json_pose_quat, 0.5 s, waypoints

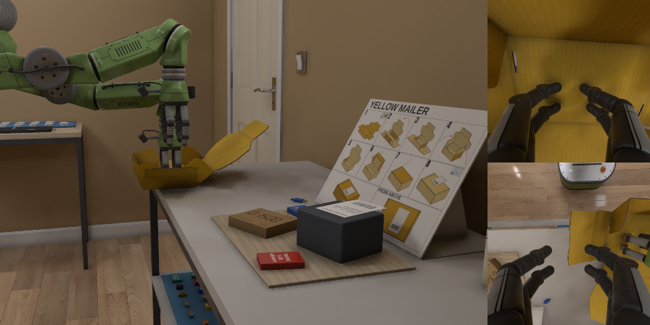R 547 -156 942, 0 0 -100, 0 100 0, 50, tips 18 -33 146, 18 32 147, -18 34 147, -18 -33 146. L 564 58 797, 2 2 -100, 4 100 2, 26, tips 18 23 146, 18 -19 145, -18 -20 146, -18 38 147. Base. Camera 350 -1451 1123, 28 94 -18, 96 -28 0
{"right": {"position": [0.547, -0.156, 0.942], "rotation": [0.000, -0.001, -1.000, -0.001], "gripper": 0.050, "thumb": [0.018, -0.033, 0.146], "index": [0.018, 0.032, 0.147], "middle": [-0.018, 0.034, 0.147], "ring": [-0.018, -0.033, 0.146]}, "left": {"position": [0.564, 0.058, 0.797], "rotation": [0.007, 0.021, 1.000, 0.011], "gripper": 0.026, "thumb": [0.018, 0.023, 0.146], "index": [0.018, -0.019, 0.145], "middle": [-0.018, -0.020, 0.146], "ring": [-0.018, 0.038, 0.147]}, "base": [0.000, 0.000, 0.000]}

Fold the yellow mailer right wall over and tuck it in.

{"right": {"position": [0.547, -0.156, 0.941], "rotation": [0.001, 0.000, -1.000, -0.002], "thumb": [0.018, -0.033, 0.147], "ring": [-0.018, -0.032, 0.146]}, "left": {"position": [0.556, 0.001, 0.785], "rotation": [0.000, 0.003, 1.000, 0.001], "gripper": 0.031, "thumb": [0.018, 0.025, 0.147], "index": [0.018, -0.023, 0.147], "middle": [-0.018, -0.023, 0.147], "ring": [-0.018, 0.022, 0.147]}, "base": [0.000, 0.000, -0.001]}
